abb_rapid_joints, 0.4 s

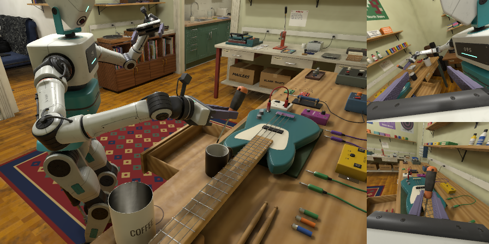R joints 34 70 -17 83 -73 40 -36, 647 -464 348, 88 36 -31, 37 -93 0, 26. L joints 55 38 -10 103 -53 89 -46, 389 109 501, -14 -97 -21, -95 19 -24, 128. Torso joints 370. Camera 403 -1170 696, 11 88 -46, 99 -13 -1
T_ROB_R: MoveAbsJ [33.5,70.0,-17.4,82.6,-73.5,39.6,-36.5], vmax, fine, tool0;
T_ROB_R: g_MoveTo 26.2;
T_ROB_L: MoveAbsJ [54.5,38.2,-10.2,103.3,-52.9,88.6,-46.4], vmax, fine, tool0;
T_ROB_L: g_MoveTo 128.0;
Set_torso [369.6];

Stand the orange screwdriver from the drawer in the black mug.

T_ROB_R: MoveAbsJ [32.3,69.8,-16.3,82.0,-72.3,38.6,-38.1], vmax, fine, tool0;
T_ROB_R: g_MoveTo 0.0;
